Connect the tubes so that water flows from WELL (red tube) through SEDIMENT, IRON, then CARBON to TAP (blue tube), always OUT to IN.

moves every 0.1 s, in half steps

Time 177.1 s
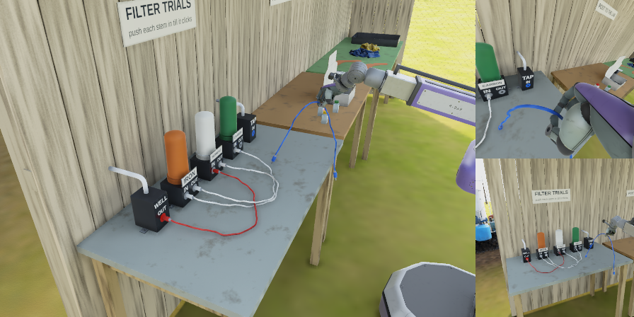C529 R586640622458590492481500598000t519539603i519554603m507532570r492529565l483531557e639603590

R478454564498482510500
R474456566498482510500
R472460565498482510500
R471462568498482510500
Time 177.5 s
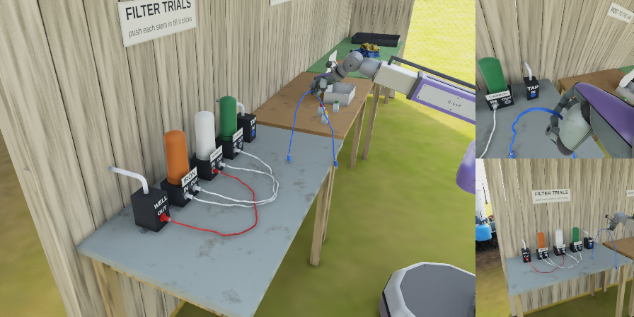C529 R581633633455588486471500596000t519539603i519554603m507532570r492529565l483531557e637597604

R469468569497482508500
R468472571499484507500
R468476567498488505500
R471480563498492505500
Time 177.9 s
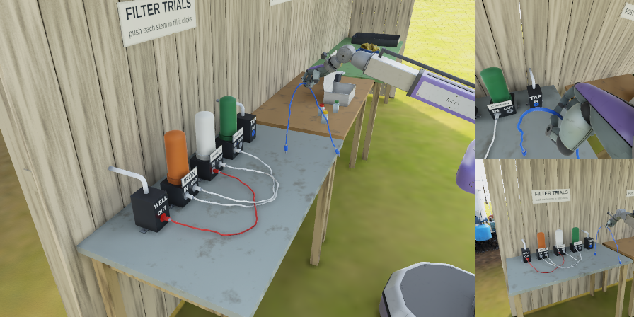C529 R574628647453586479460500592000t519539603i519554603m507532570r492529565l483531557e633593619

R475484557500494504500
R476490552499496503500
R478492546
R480494541499498503500
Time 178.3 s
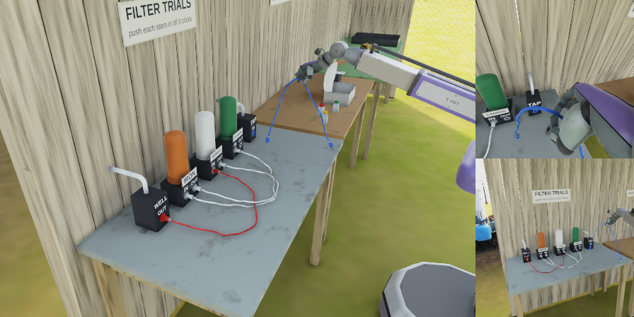C529 R569626655453585477457501590000t519539603i519554603m507532570r492529565l483531557e628592630

R485494534
R489494528
R494496519
R498496510
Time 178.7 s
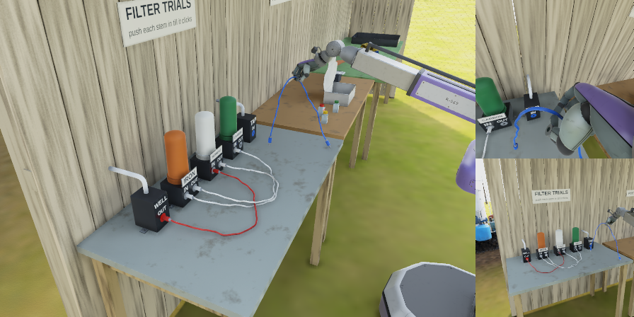C529 R566626661452585477457500590000t519539603i519554603m507532570r492529565l483531557e625591635

hold
hold
hold
hold
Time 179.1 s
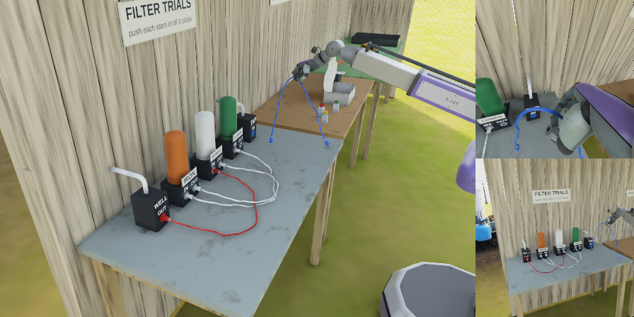C529 R566626662452585477457500590000t519539603i519554603m507532570r492529565l483531557e625591636

hold
R504498498
hold
R504496498
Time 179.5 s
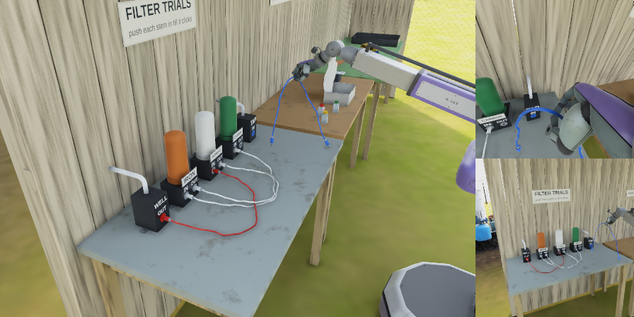C529 R566626661452585477457500590000t519539603i519554603m507532570r492529565l483531557e625592635

R504496498
hold
hold
hold
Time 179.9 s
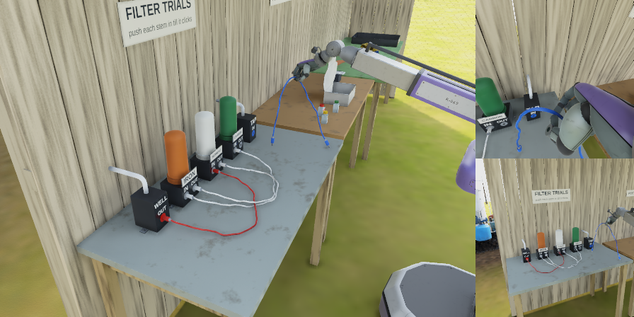C529 R566626661452585477457500590000t519539603i519554603m507532570r492529565l483531557e625591635

hold
hold
hold
hold
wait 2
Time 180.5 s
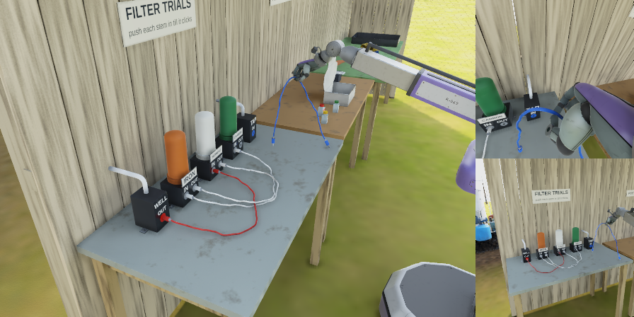C529 R566626661452585477457500590000t519539603i519554603m507532570r492529565l483531557e625591635

hold
hold
R503492501
R502488504500502500500
R499478507502504499500
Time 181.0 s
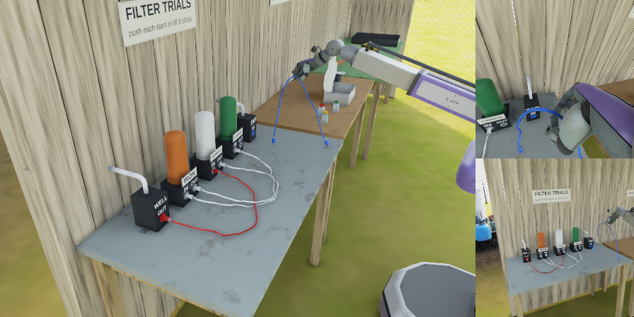C529 R566625661452585477457500590000t519539603i519554603m507532570r492529565l483531557e625591635

R498470510502506499500
R496460515500506500500
R499460521500508500500
R507474523500510500500
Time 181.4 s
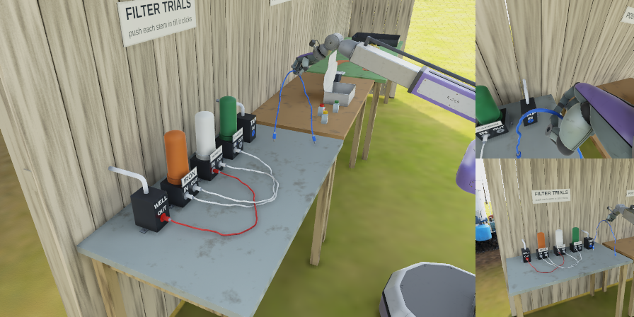C529 R565618665451585480462500592000t519539603i520554603m507532570r492529565l483531557e623585637

R515496517502512499500
R517524494502514499500
R514548469502514499500
R508562445500516500500
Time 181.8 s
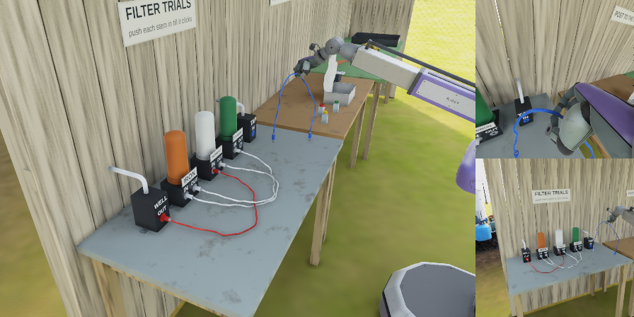C529 R567622664450585484469499595000t519539603i520554603m507532570r492529565l483531557e624588633

R508566434499518498500
R506566426499518498500
R504566422501518497500
R502566417501518497500
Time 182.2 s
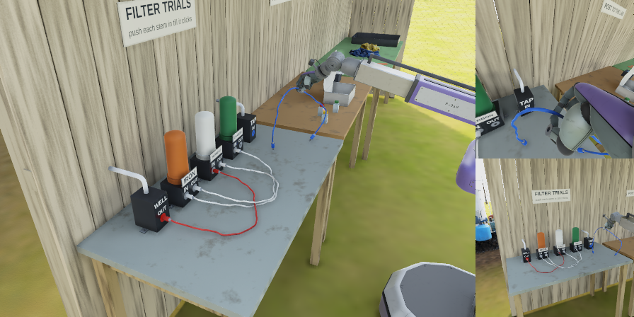C529 R567637649450586491482500598000t519539603i520554603m507532570r492529565l483531557e623600618

R500568413501518497500
R498568410499514498500
R498568410499508498500
R497566408499504498500
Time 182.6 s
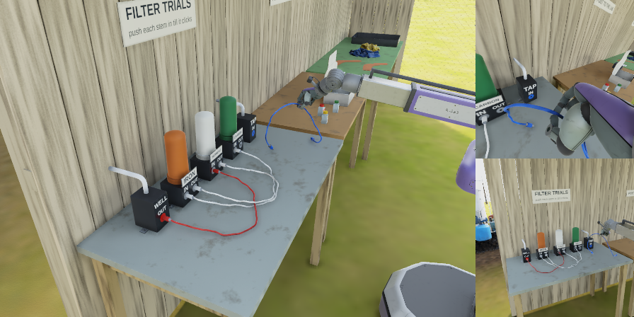C529 R566650632450586495490500600000t519539603i520554603m507532570r492529565l483531557e621611601

R499568407501502497500
R497566408501500497500
R497568408
R496568411498498496500
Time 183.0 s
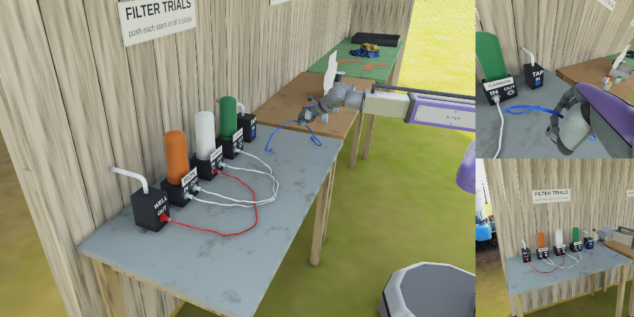C529 R565664615451587496491499600000t519539603i520554603m507532570r492529565l483531557e620622585

R497568412
R495566418
R496566419499500498500
R496566424
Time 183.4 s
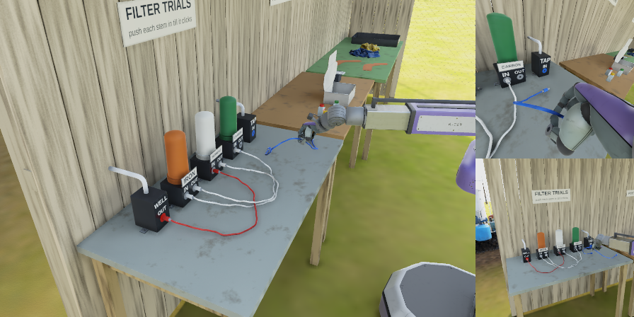C529 R564677599452588496490499600000t519539603i520554603m507532570r492529565l483531557e619633572

R497566430499500498500
R496564437499500498500
R495562445
R497560453499500498500
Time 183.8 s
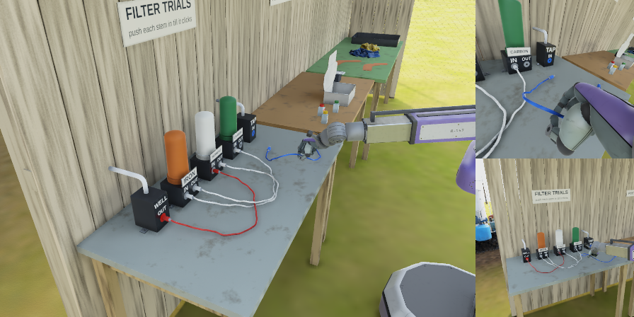C529 R563690587453588496491499600000t519539603i520554603m507532570r492529565l483531557e618643561

R499558461
R498552470499500498500
R498550479
R499542485
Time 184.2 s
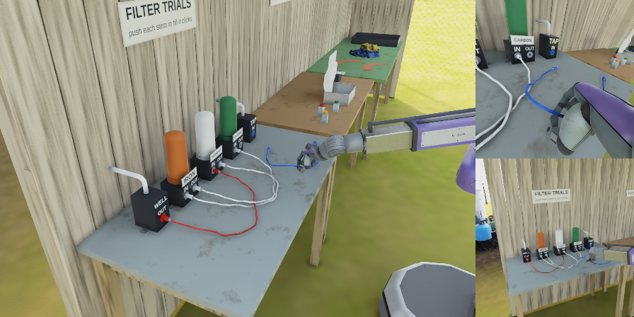C529 R562700581454589496491500600000t519539603i520554603m507532570r492529565l483531557e616652556

R499534489
R500522496
R502514499
hold
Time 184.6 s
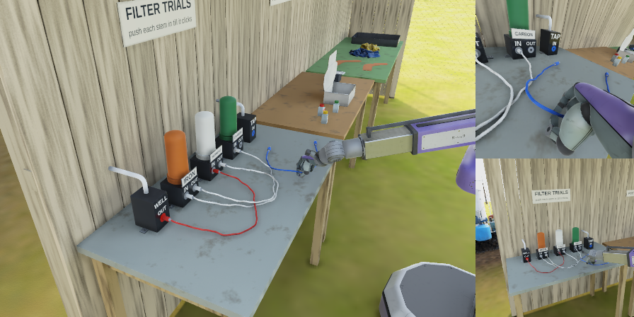C529 R562705580454589496491500600000t519539603i520554603m507532570r492529565l483531557e616657555

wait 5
R501498502
hold
hold
hold
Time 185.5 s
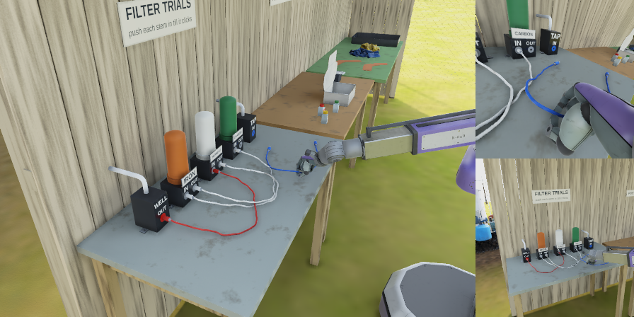C529 R562705580454589496491500600000t519539603i520554603m507532570r492529565l483531557e616657555

Ri502491494
Rt499505497i501496496m500500503r500500502l500500502
Rt499496500i499506500m500502511r499501506l500500505
Rt499490502i498512502m500502510r500500509l500501511
Rt499488502i498513503r499502510l500501508
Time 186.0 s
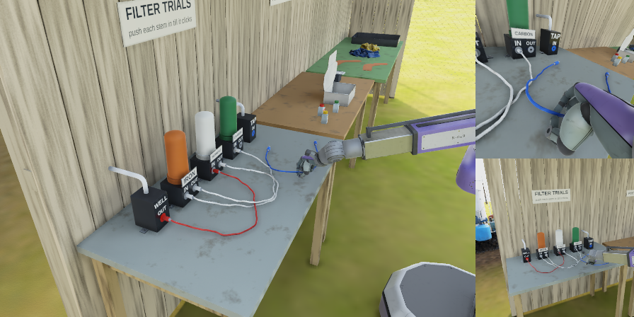C529 R562705580454589496491500600000t518536603i519559603m507533579r492529570l483531562e616657555

Rm500501503
Rt500497500m500501503r499502504l500501502
Ri500501500m500501503r500501502l500501504
R503496501m500501503
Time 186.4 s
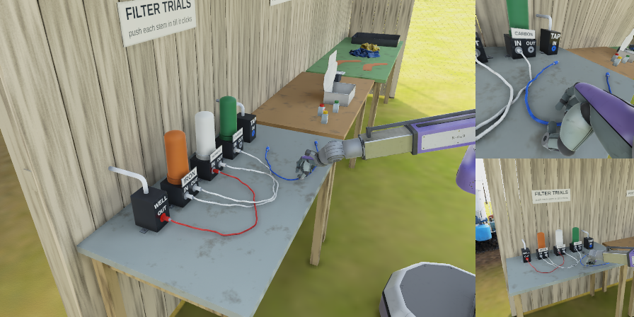C529 R562705580454589496491500600008t518528604i518568605m507535583r491531578l483532568e616657555

R506484508502504499500m500501503
R511470517500508500500t500498500i500501500m500501503
R517464530500520500500i500502500
R520470537501534502500i500501500
